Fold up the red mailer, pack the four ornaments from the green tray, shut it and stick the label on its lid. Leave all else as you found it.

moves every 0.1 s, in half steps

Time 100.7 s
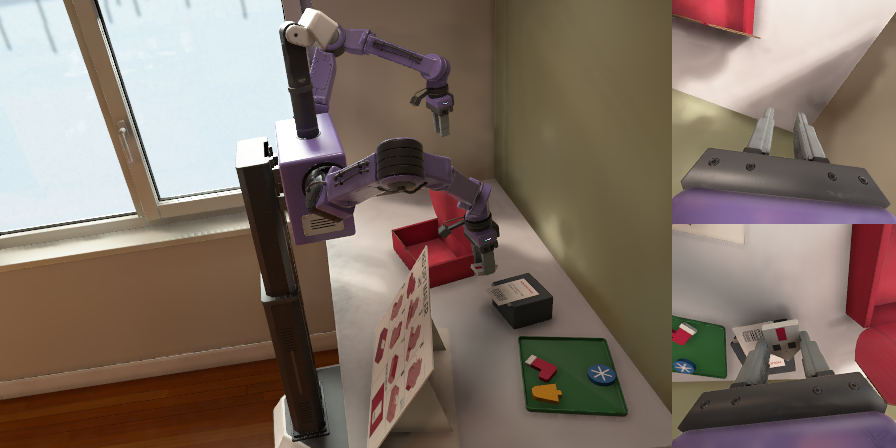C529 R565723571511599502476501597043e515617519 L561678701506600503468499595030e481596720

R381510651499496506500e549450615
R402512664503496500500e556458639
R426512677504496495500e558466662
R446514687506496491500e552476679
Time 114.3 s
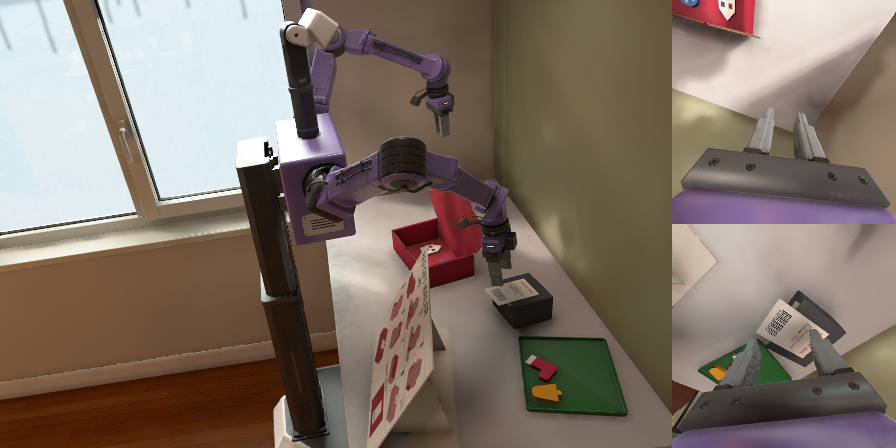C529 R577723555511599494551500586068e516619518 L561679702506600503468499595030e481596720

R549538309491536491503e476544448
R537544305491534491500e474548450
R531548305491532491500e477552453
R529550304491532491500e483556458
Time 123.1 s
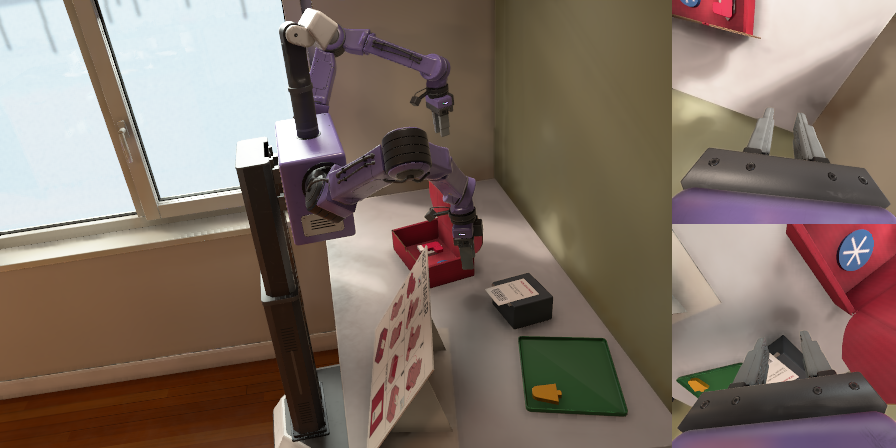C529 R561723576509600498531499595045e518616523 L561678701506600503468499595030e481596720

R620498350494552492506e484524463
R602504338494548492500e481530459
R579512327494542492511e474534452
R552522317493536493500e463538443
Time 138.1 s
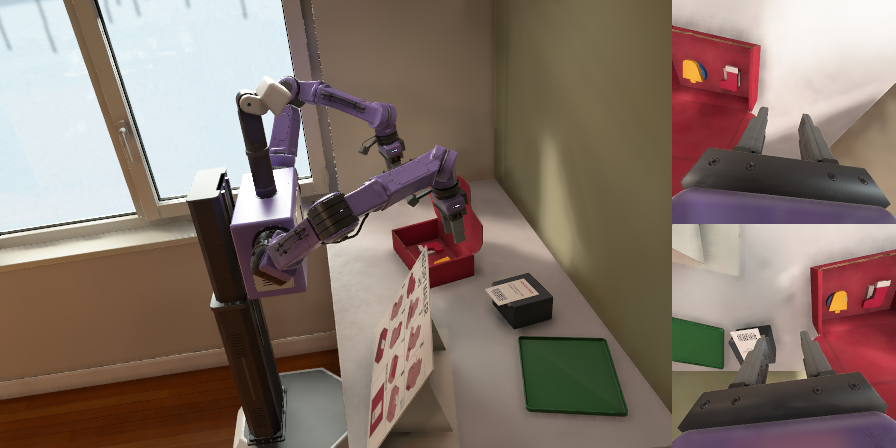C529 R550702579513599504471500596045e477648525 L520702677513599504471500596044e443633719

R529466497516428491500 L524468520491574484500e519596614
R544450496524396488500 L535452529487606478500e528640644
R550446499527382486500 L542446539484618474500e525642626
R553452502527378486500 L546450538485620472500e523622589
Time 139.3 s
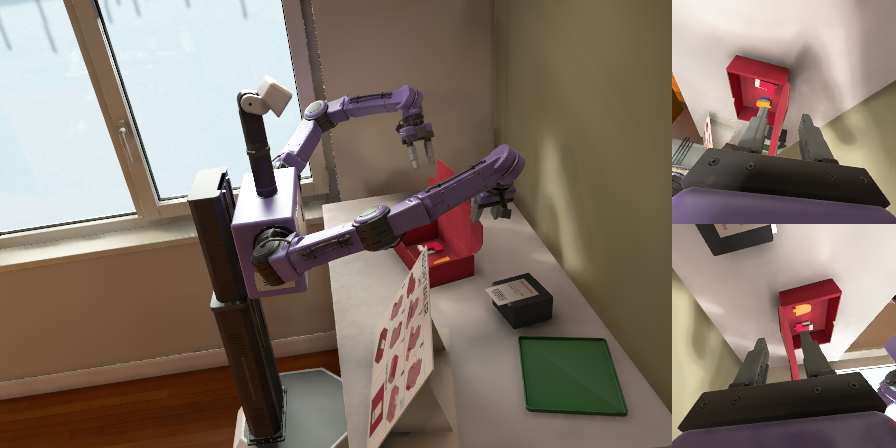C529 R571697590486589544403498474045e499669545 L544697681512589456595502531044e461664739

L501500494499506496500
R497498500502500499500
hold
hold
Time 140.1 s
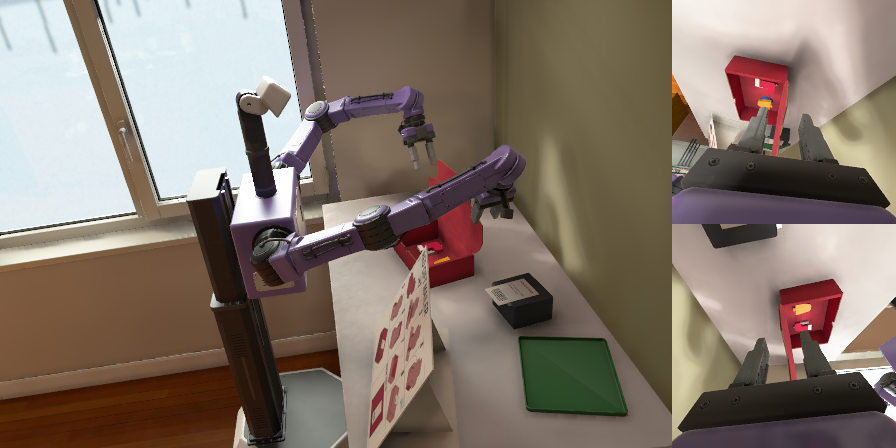C529 R571697590486588545404499472045e500669546 L544697681513588455596500528044e462664739

hold
hold
hold
R497534520500500500494 L507532483498500501496
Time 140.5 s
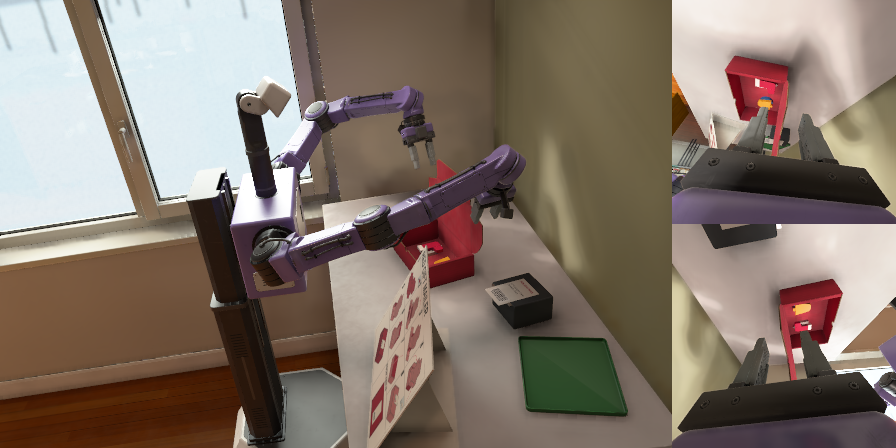C529 R571697590486588545404499472041e500669546 L544697681513588455596500528042e462664739

R495566535498498501489e503526483 L516564467498500501490
R493586546e506534481 L517584459
R493580542 L517580461
R493554529 L510554473
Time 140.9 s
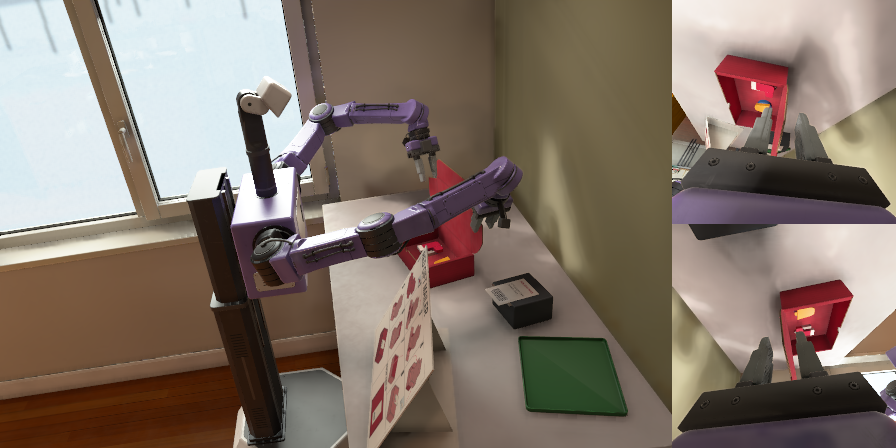C529 R570708596485588544404498471034e500673543 L547708675512588455596502528034e465666738

R494528516502500499466 L503528483500500500466
hold
hold
hold
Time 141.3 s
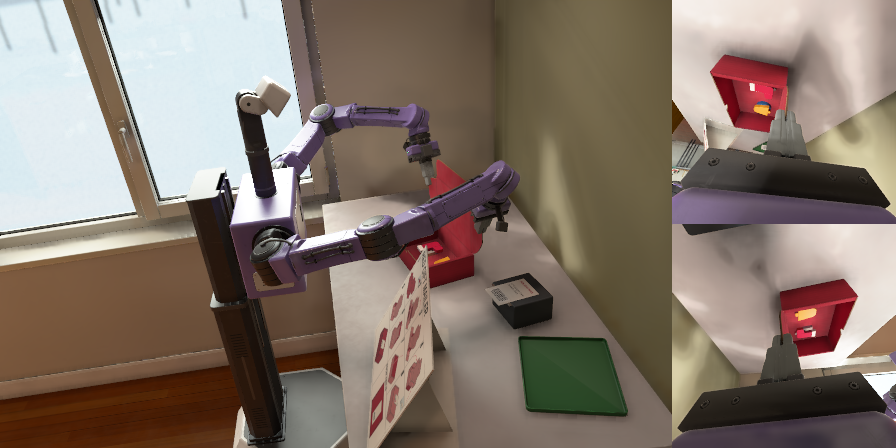C529 R569710597486588544404499471002e500674542 L547710674512588455596501528002e466667737

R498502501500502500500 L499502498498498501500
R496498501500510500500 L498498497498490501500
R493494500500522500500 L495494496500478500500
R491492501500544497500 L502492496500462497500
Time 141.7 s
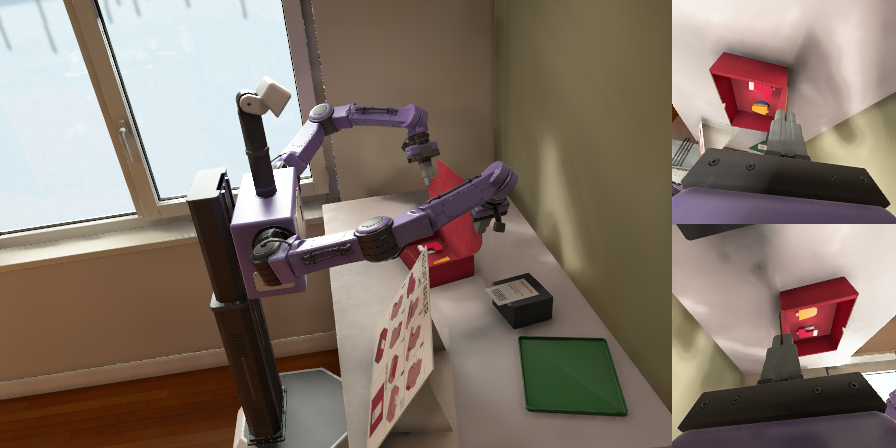C529 R569710597488588545403499477002e500674540 L546710674515588455594501534002e465667738

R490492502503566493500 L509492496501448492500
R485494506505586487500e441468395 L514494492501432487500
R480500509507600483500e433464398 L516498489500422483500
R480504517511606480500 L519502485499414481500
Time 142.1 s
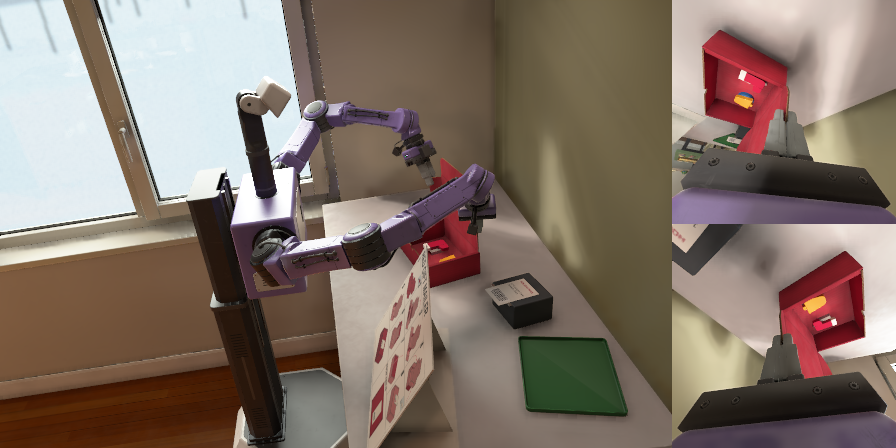C529 R567709598514587546402505520002e492669526 L548710673534587465578496563007e460664739

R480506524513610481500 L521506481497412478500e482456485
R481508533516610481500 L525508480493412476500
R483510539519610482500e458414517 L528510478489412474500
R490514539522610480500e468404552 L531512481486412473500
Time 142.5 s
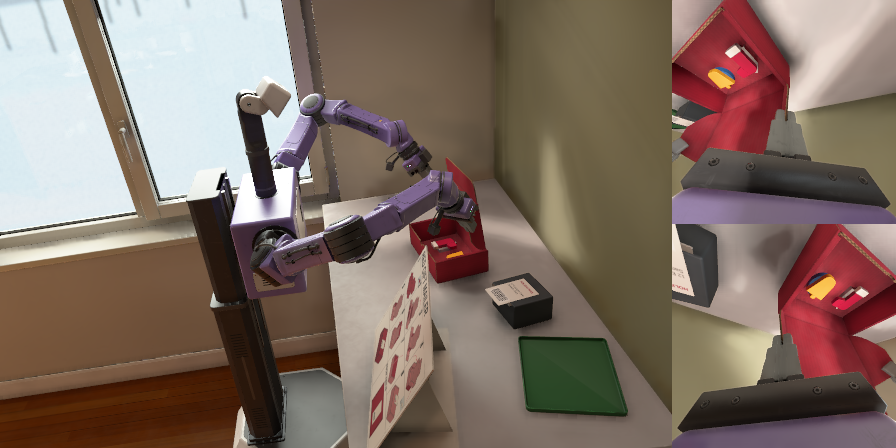C529 R565711602547581535430509571002e484660521 L552711670556581483541491591002e459656736

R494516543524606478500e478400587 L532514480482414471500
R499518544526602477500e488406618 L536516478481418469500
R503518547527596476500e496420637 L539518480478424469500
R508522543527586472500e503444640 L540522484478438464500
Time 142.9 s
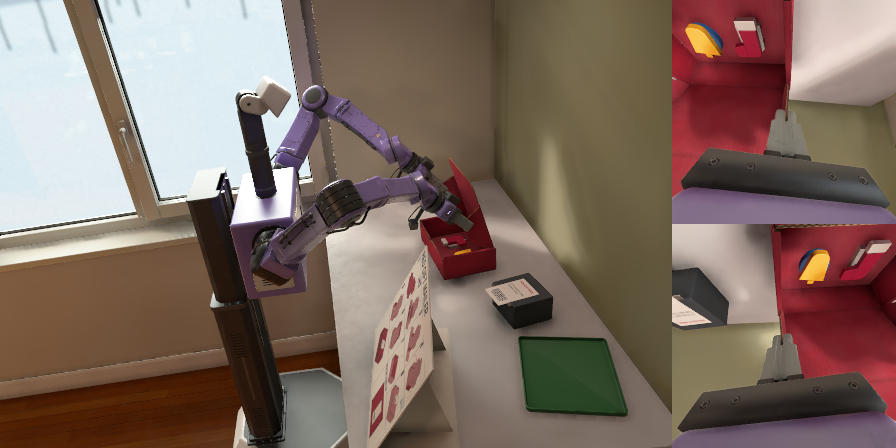C529 R564714609569571514477503597002e481646535 L557713667570571504498497600002e463646723

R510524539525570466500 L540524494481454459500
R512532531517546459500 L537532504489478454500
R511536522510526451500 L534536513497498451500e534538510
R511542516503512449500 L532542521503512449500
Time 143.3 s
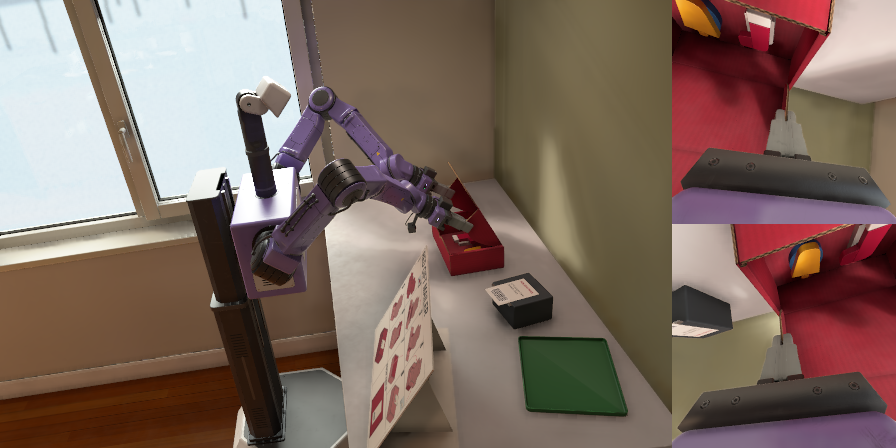C529 R566718614584554501501496600002e483641553 L563718668584554510486504599002e468645717

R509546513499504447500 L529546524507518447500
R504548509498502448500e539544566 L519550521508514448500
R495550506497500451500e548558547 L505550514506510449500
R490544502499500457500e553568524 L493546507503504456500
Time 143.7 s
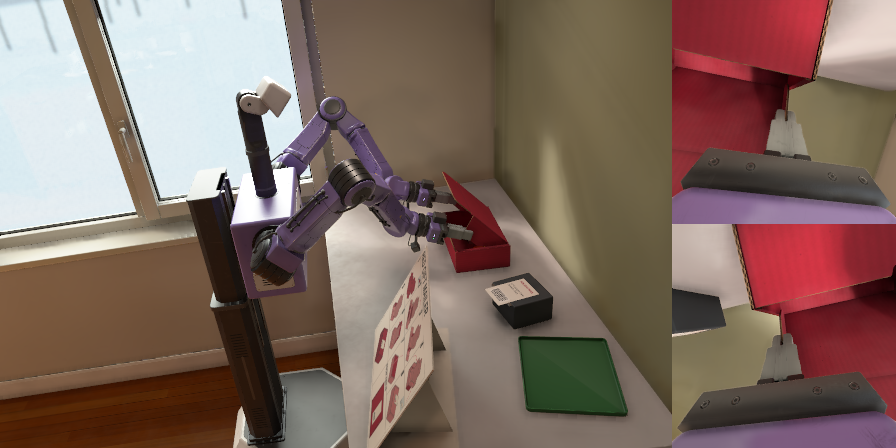C529 R567725615595530500501498600002e488647563 L566725670596529504495502600002e474657723

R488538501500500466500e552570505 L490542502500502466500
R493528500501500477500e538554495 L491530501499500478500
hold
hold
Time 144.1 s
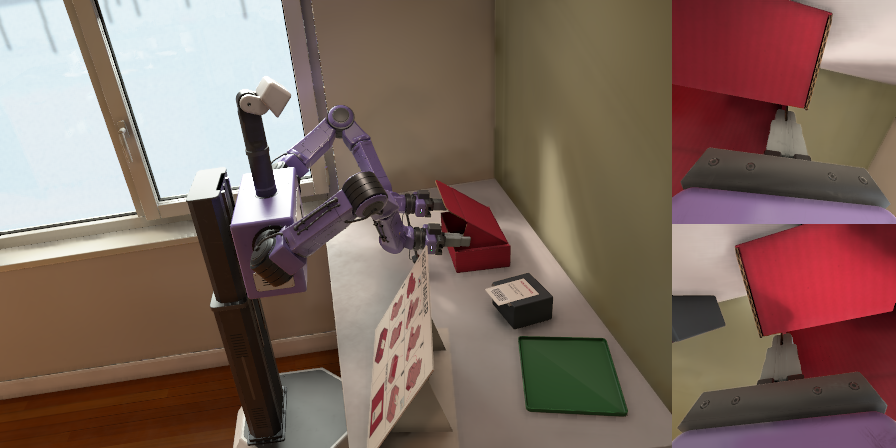C529 R566729615599517500500497600002e494656564 L565729670599516504496503600002e479665724

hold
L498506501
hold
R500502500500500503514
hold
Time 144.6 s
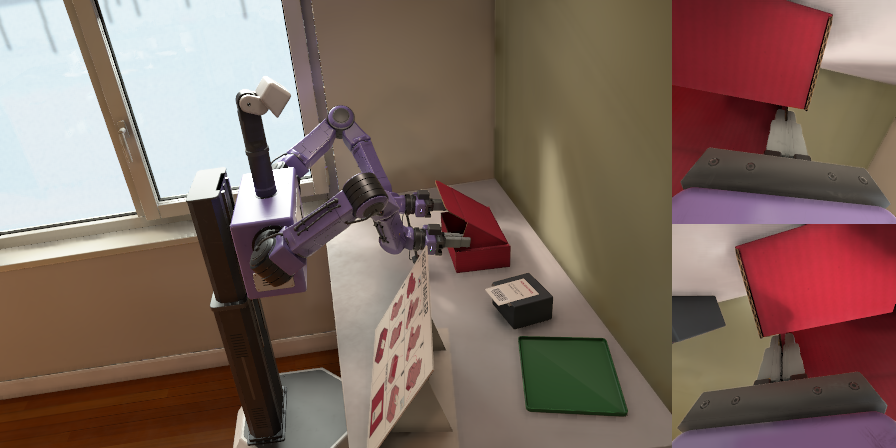C529 R566730615599517500500497600016e495656563 L565729670599516504496503600002e479666724

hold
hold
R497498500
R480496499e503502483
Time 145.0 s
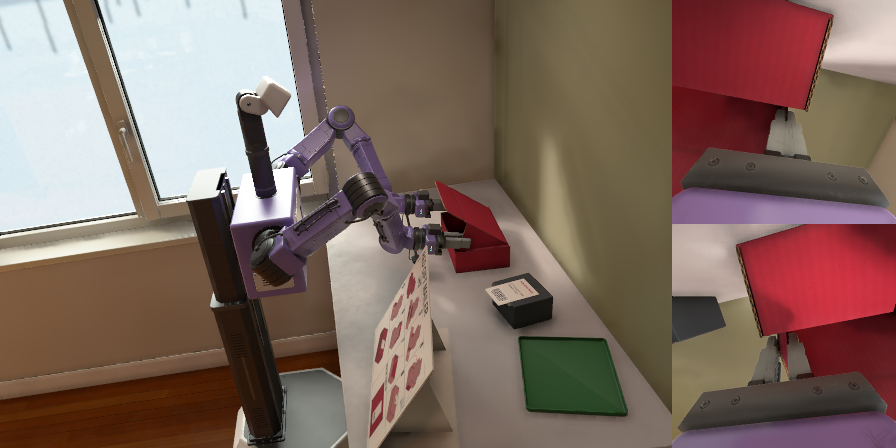C529 R565730615598518500500497600016e495656563 L565729670599516503496503600002e479666724

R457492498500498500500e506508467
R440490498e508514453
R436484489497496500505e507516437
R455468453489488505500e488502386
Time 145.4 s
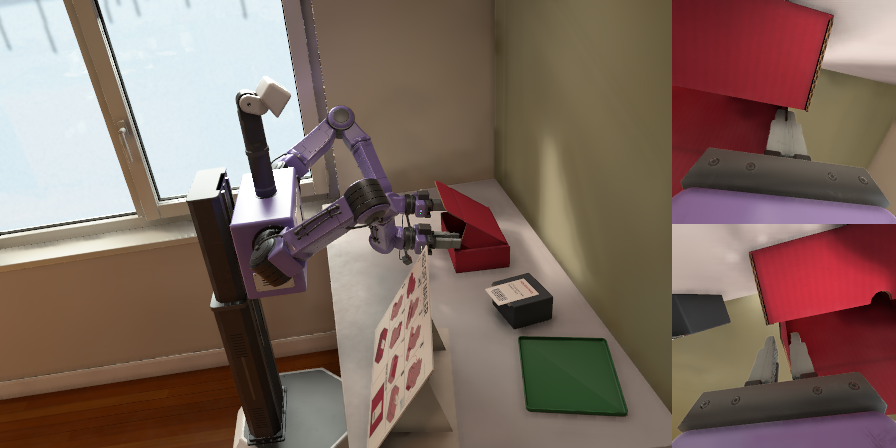C529 R557728615598518501499498600021e495657557 L565729670599516503496503600002e479666724

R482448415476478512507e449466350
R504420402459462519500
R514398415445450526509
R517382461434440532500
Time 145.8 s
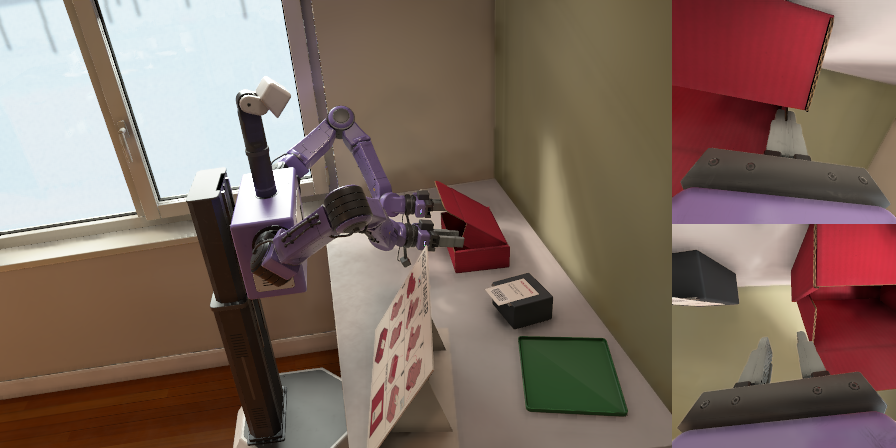C529 R557717601595529514481517597037e485649536 L565729670599516503496503600002e479666724

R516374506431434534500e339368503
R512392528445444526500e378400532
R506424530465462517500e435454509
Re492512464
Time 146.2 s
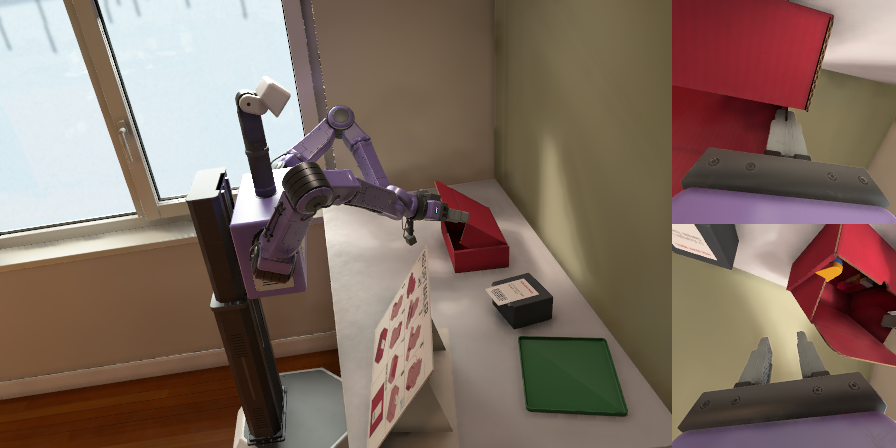C529 R559702603584547527453538580037e465633535 L564729670599516503497503600002e479666724

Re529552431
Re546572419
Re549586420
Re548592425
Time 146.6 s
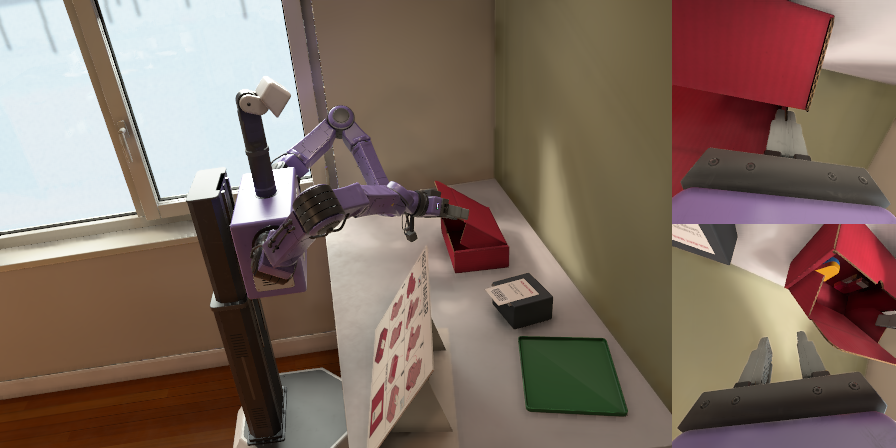C529 R559701604583548528451538578037e470642524 L564729670599516503496503600002e479666724

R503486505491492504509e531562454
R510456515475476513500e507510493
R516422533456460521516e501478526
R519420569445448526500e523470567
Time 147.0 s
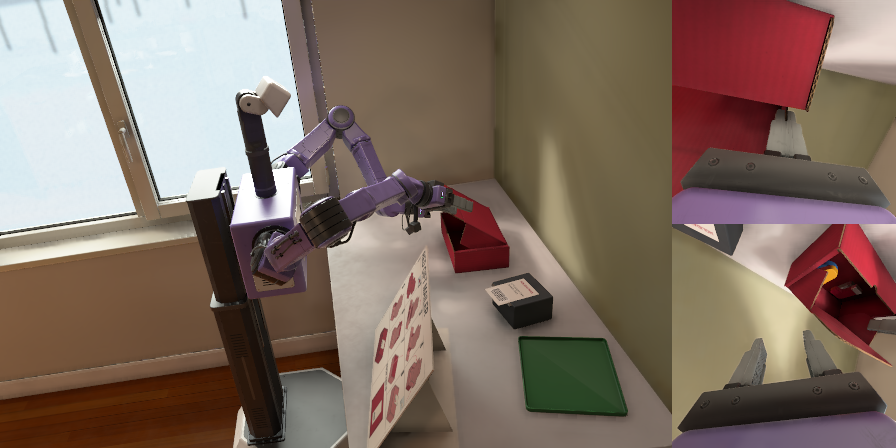C529 R561694606576557530441545567053e473647520 L564729670599516503496503600002e479666724

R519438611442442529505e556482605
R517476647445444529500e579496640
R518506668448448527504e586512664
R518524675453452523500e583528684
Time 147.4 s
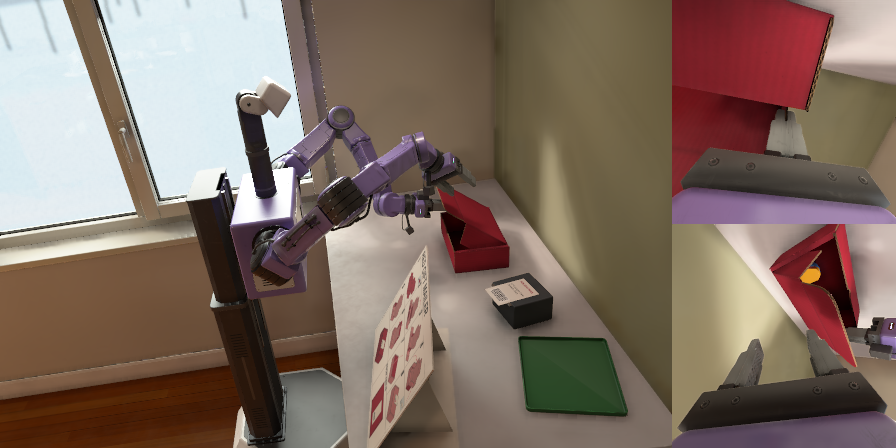C529 R564690626558576529420549533062e482645538 L564729670599516503496503600002e479666724

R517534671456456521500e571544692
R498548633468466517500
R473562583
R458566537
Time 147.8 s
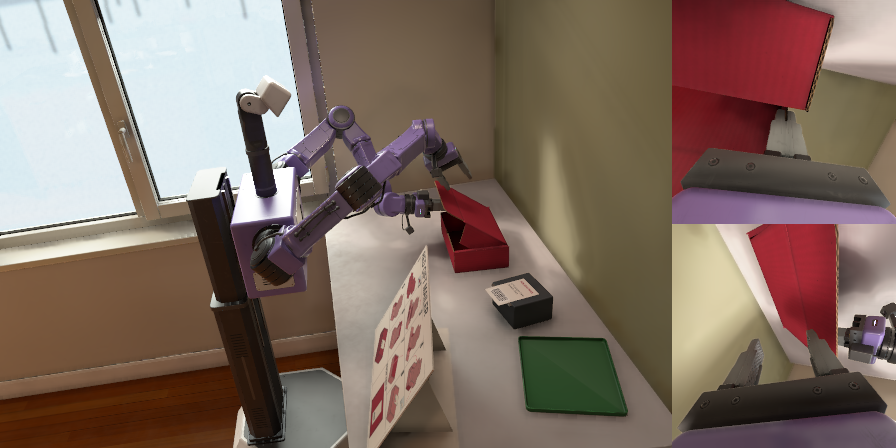C529 R563697646546585524411545510062e491651562 L565729670599515503497503600002e479666724

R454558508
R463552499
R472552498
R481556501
